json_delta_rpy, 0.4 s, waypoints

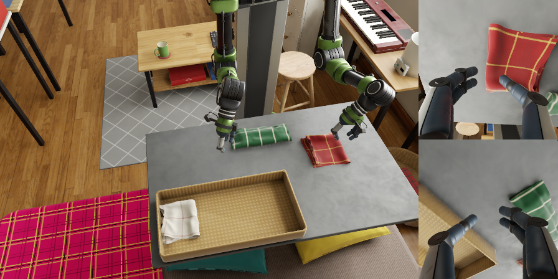R 462 -330 122, 0 0 -100, -77 64 0, 38, tips 0 -28 145, 12 27 147, -12 27 147. L 526 151 68, 0 0 -100, -12 -99 0, 37, tips 0 28 146, 12 -27 147, -12 -27 147. Base. Camera 1212 -547 1115, -62 13 -78, 26 96 -5

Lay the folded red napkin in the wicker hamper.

{"right": {"position": {"x": 0.0, "y": 0.1, "z": 0.1}, "thumb": {"thumb_x": 0.0, "thumb_y": -0.1, "thumb_z": 0.0}, "index": {"index_x": 0.0, "index_y": 0.1, "index_z": -0.1}, "middle": {"middle_x": 0.0, "middle_y": 0.1, "middle_z": -0.1}}, "left": {"position": {"x": 9.5, "y": -4.0, "z": -48.0}, "rotation": {"roll": -0.1, "pitch": 0.2, "yaw": 0.6}, "thumb": {"thumb_x": 0.0, "thumb_y": 0.1, "thumb_z": -0.1}, "index": {"index_x": 0.0, "index_y": -0.2, "index_z": 0.1}, "middle": {"middle_x": 0.0, "middle_y": -0.7, "middle_z": 0.2}}, "base": {"forward": -0.1, "left": -0.3, "turn_left": 0.0}}
